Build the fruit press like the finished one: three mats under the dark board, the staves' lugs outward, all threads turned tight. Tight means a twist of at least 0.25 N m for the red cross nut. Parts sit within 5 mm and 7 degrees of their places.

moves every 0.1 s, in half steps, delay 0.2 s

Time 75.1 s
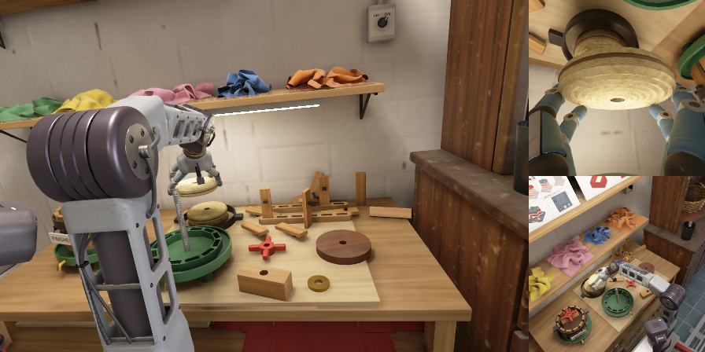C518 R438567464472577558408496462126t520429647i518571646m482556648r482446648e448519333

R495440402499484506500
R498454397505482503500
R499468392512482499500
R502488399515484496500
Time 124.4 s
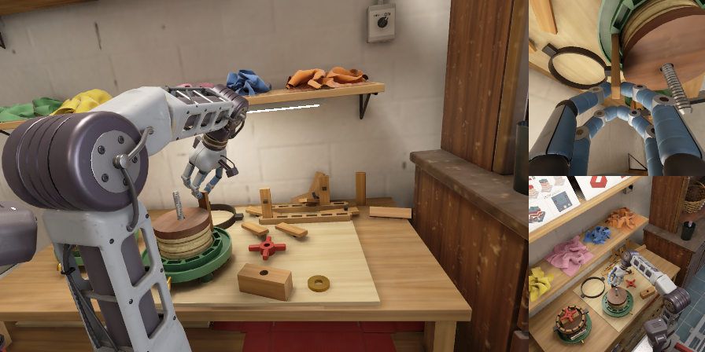C518 R448567441454583532442499419006t519488646i518510646m482505645r482495645e447519333

hold
R500506500
R500512500
R500514500
R500514500
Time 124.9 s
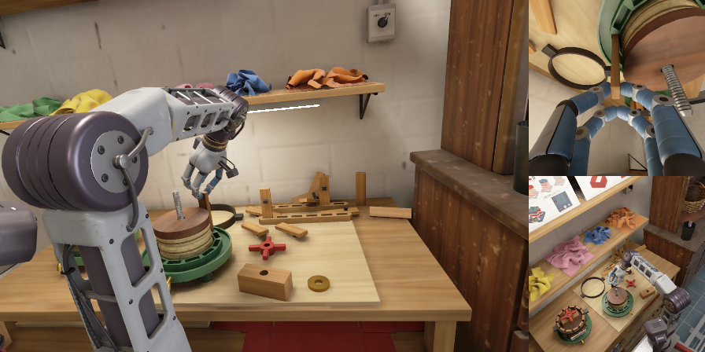C518 R448568441454583532442499419006t519488647i518510646m482505645r482495645e447519333

R500512500
R500508500
R500504500
hold
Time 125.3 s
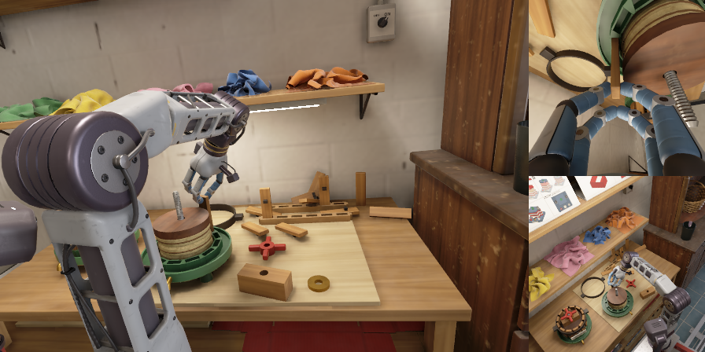C518 R448571441454583532442499419006t519488647i518510646m482505645r482495645e447519333

hold
Rt500508497i500488495m500490496r500510496
Rt501500500i500499500m500499500r500501500
Rt500499500i500501500m500501500r500499500
hold
Rt500499499i500500499m500500499r500500499
Ri500501499m500501499r500499499
Rt500495500i500505500m500505500r500495500
Rt499493500i500508500m500510501r500490501
Rt499495500i500506500m500510501
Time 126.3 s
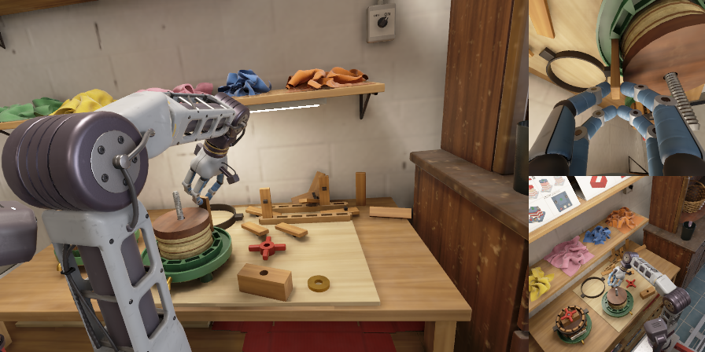C518 R448571441454583532442499419012t519485646i518513646m482508645r482492645e447519333

Rt500499500i500503500m500507501r500493501
Rm500504501
hold
R500494500t500501500r500499500
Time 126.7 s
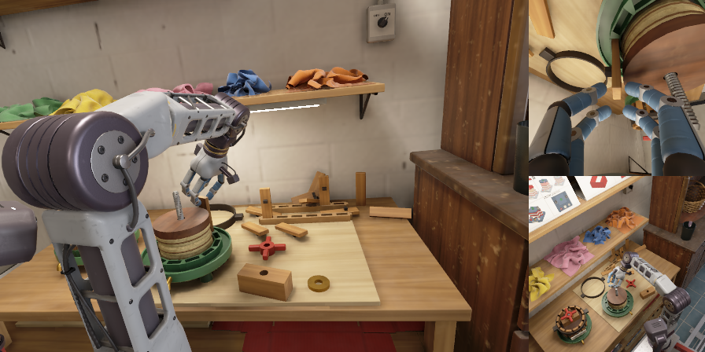C518 R448571441454583532442499419023t518480647i518519646m482517646r482483646e447519333

R500482500
R500472500
R500470500
R500478500
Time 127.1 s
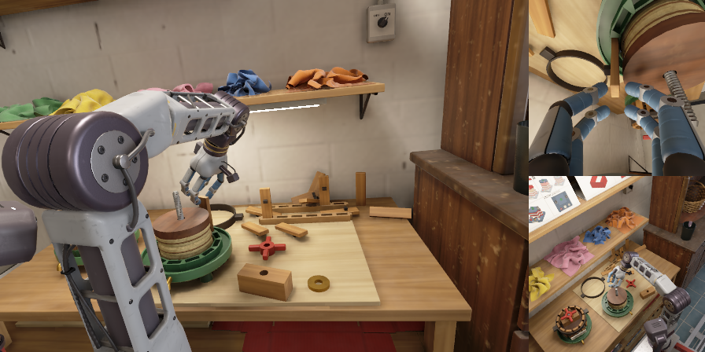C518 R448569441454583532442499419022t519481647i518519646m482519647r482482646e447519333

hold
R500498500
hold
hold
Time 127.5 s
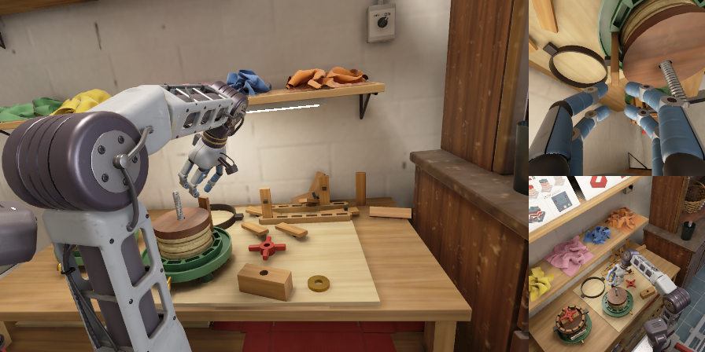C518 R448565441454583532442499419022t519481647i518519646m482519647r482481646e447519333

R520494512499512498500t500496500i500504500m500504500r500496500
R541488526496526498500t500493500i500507500m500507500r500493500
R562490540496544498500t500490500i500510500m500510500r500490500
R570496547498554497500
